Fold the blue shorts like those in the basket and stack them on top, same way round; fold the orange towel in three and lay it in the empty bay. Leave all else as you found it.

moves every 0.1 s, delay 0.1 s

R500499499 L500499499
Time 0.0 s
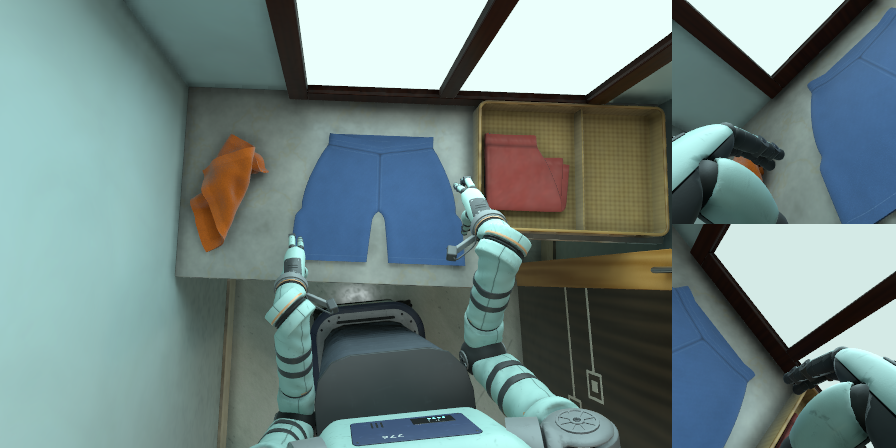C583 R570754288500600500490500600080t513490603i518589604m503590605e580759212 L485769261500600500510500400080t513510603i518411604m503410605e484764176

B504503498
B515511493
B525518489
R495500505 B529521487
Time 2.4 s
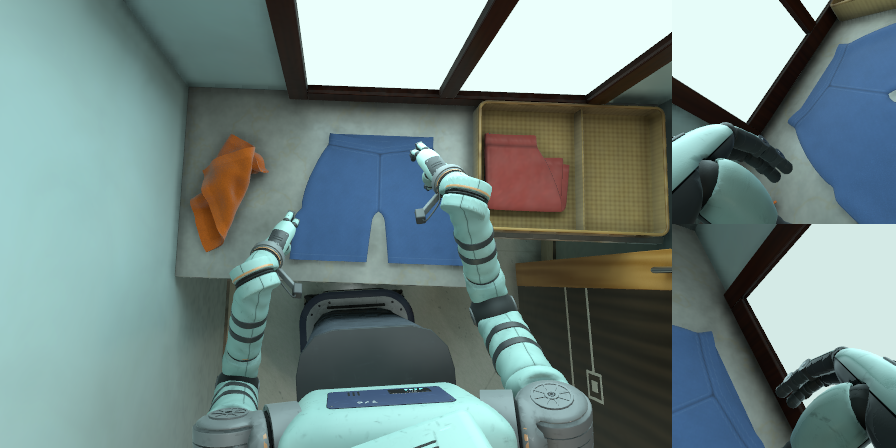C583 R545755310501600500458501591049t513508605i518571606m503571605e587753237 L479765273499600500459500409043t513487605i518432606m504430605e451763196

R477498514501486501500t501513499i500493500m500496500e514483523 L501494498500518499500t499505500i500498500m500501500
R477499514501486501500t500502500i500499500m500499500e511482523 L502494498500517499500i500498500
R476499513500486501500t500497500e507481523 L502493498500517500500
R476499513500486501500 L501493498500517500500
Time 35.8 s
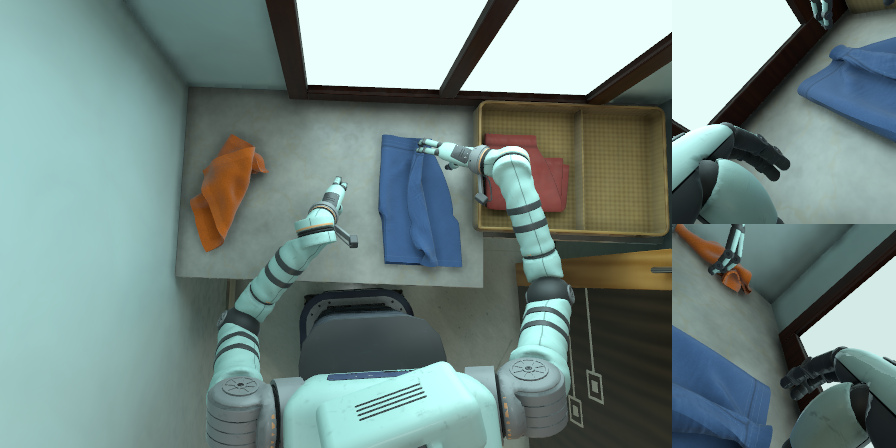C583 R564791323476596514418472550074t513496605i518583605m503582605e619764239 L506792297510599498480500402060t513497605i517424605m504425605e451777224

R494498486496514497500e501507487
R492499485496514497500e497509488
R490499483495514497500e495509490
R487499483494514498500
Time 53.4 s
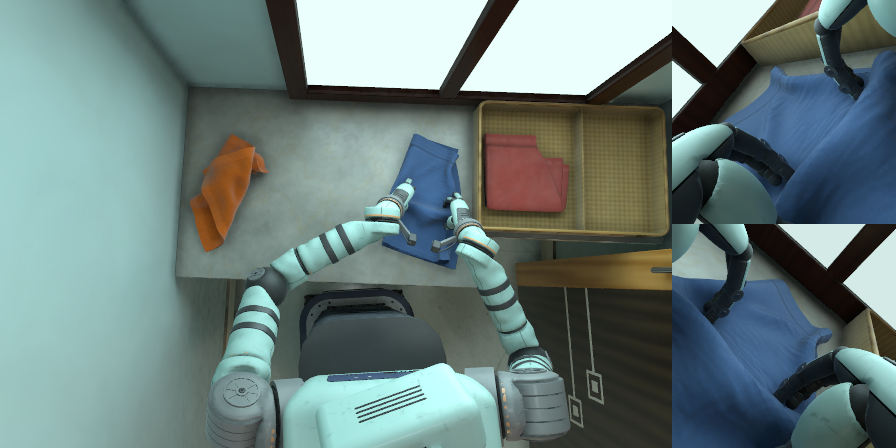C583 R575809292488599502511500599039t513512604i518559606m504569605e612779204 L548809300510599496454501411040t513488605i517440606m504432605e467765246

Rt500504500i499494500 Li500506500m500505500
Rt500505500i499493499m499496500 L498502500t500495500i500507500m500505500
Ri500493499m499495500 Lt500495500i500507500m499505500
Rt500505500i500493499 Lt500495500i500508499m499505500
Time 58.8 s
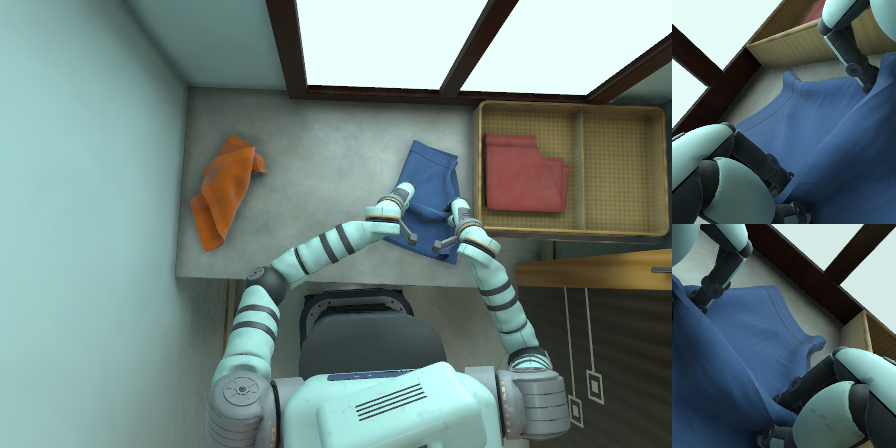C583 R575803292488599503510498599004t513527604i519543606m503546604e611779204 L547803301510599498455502411004t513474604i518458605m504456603e466765246

R500468500503499499500 L499469499503499499500
R499469500503498499500 L499469499503499499500
R499470503504497499500 L498470502504498499500
R498471506505497498500 L497471504505497499500e496490510
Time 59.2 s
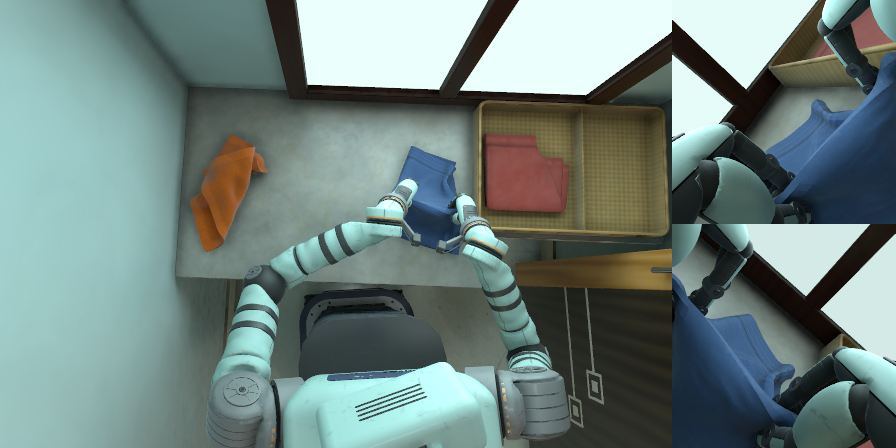C583 R575791293489599507508493599004t514527604i519543606m503546604e611779207 L547791301511599503457507410003t513474604i518458605m504456603e466764247

R497472508505497498500 L497472506505497499500e492485516
R497472510504497499500 L496472507504497499500e494486514
R497473512504497499500 L495473508504497499500e495486513
R496474513504497499500 L495473510504497499500e493483515
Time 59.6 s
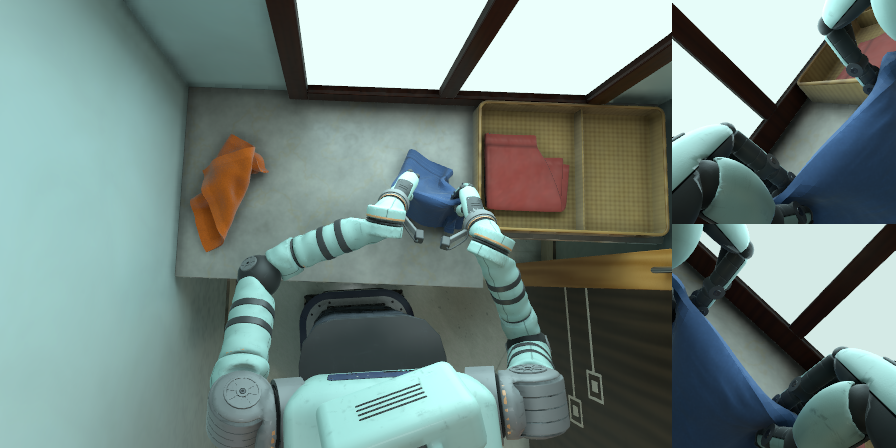C583 R574779299491599514502486599004t514527604i519543606m503546604e611778215 L546778306513599511462515409004t513474604i518458605m504456604e463758253

R496474514504497499500 L495475511504497499500e495485513
R496475516505497499500 L494475512504497499500m500508496
R495477517505496499500 L493477514505496499500
R494479519504495499500 L493479515505496500500
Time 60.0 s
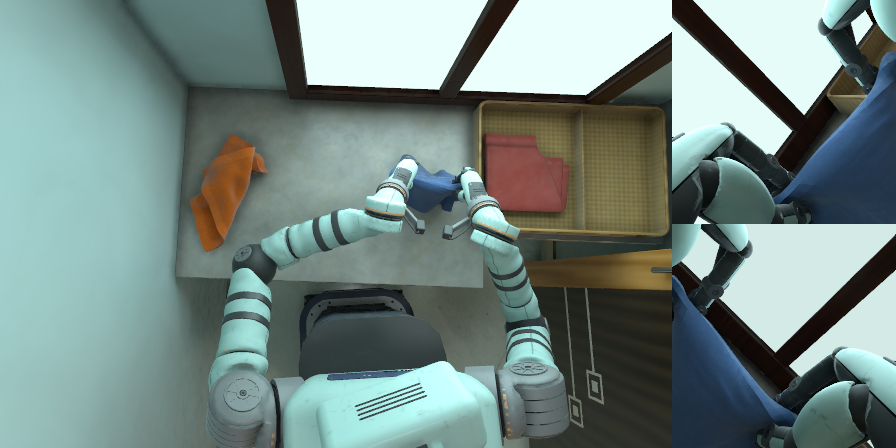C583 R572769307491598520497480598004t514528604i519543606m503546604e610776225 L543768312513597518467521408003t513474604i518458605m503456604e462753258

R494481521504495499500 L493481517504496500500
R493483522504496500500 L493483518504495499500
R493484523504496500500 L492484519504495499500
R492485523504496500500 L491485519503496500500
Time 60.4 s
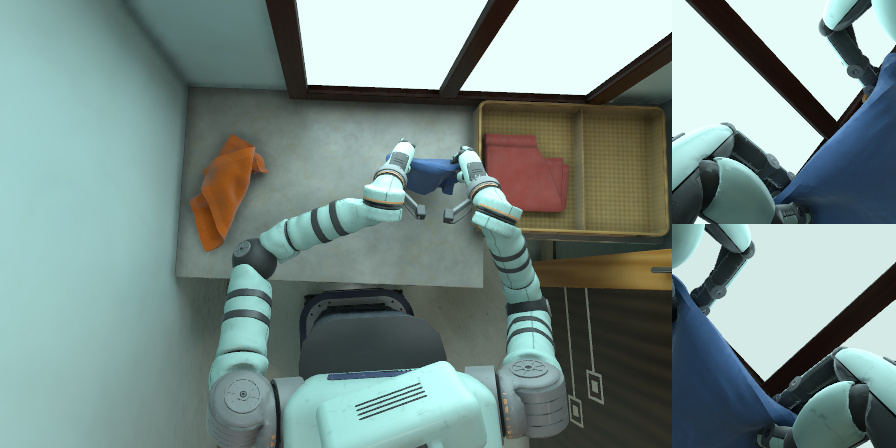C583 R569763316490597524491475596004t514528604i519543606m502546604e609772236 L541762320513596523473526407003t512474604i518458605m502456604e463749260

R492485523504496500500 L491485520503497500500
R492485524503496500500 L491486520503497500500
R492486524503497500500 L492486520504496500500
R492487524503497500500 L492487520504496500500
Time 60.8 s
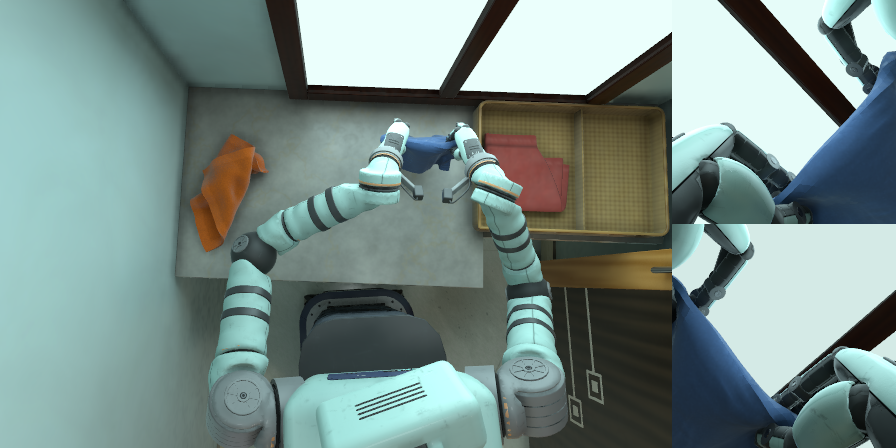C583 R566757327489596527486471595004t514528604i519543606m502546604e608766245 L537757329511595528478530407003t512473604i518458605m502456604e463745263

R492488524503497499500 L492488520503497499500
R492489523503497499500 L491488519502497499500
R493490519503497500500 L492490515502498500500
R495492513 L494492511502498500500
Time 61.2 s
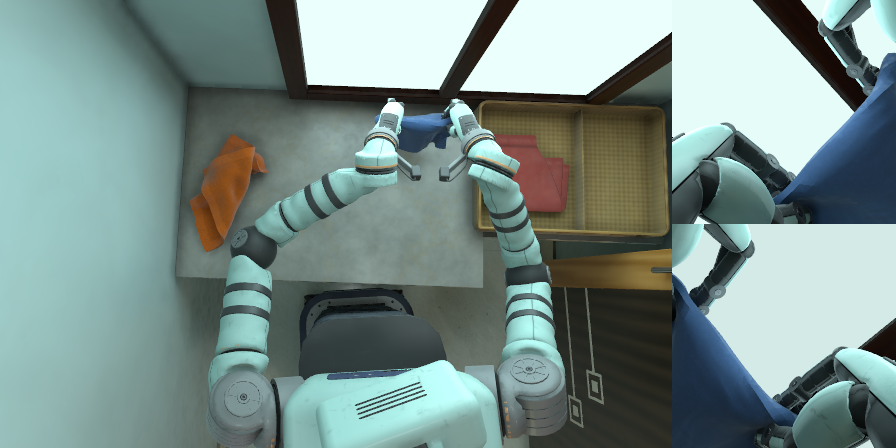C583 R563753338488595530482468593004t514528604i519543606m502546604e606761252 L534752338511594531482533407003t512473604i518458605m502456604e464741265

R497496506502499500500 L497495505
R499498501
hold
R500498499500500500500
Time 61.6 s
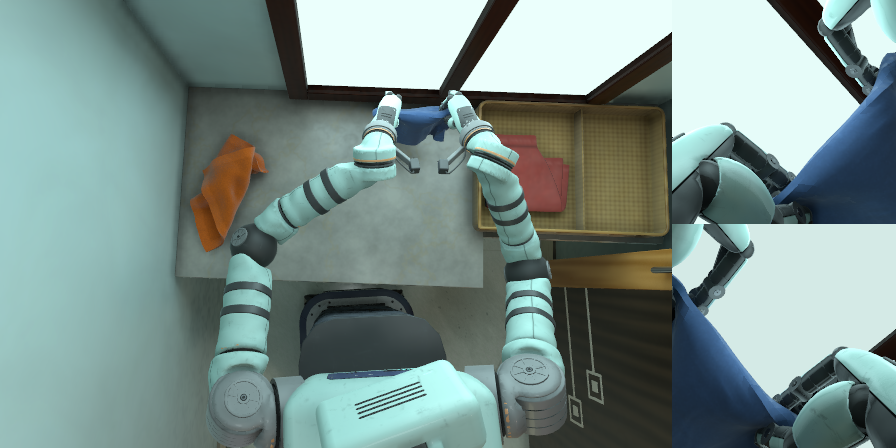C583 R562752340488594532481467592004t514528604i519543606m502546604e605760254 L534752340510594532483533407003t512473604i518458605m502456604e464740266

hold
hold
L499498499
hold
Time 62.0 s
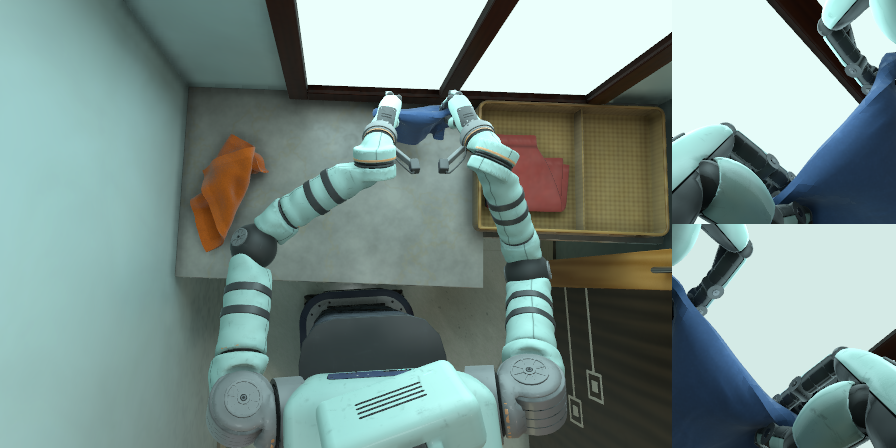C583 R562752340488594531481467592004t514528604i519543606m502546604e605760254 L534752340510594532483533407003t512473604i518458605m502456604e464740266

hold
hold
hold
hold
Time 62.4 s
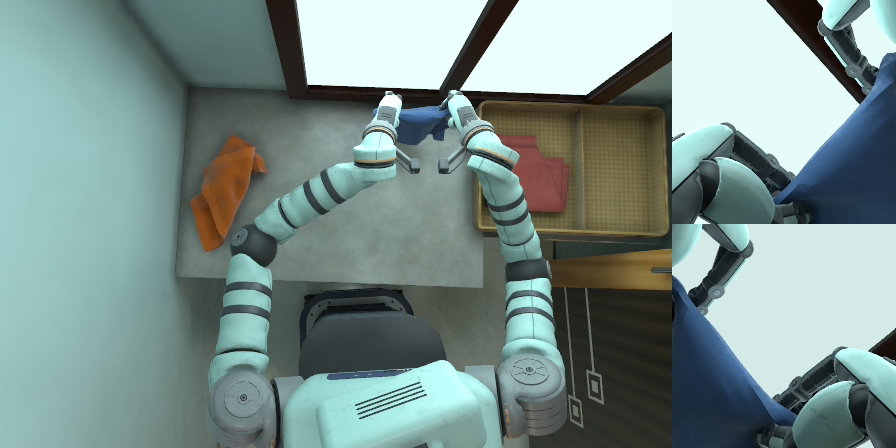C583 R562752340488594531481467592004t514528604i519543606m502546604e605760254 L534752340510594532483533407003t512473604i518458605m502456604e464740266

hold
hold
hold
hold
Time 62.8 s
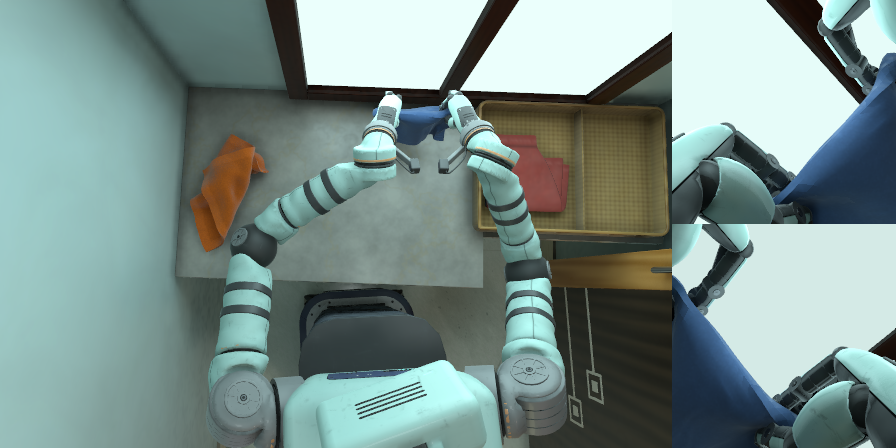C583 R562752340488594531481467592004t514528604i519543606m502546604e605760254 L534752340510594532483533407003t512473604i518458605m502456604e464740266

hold
hold
hold
hold
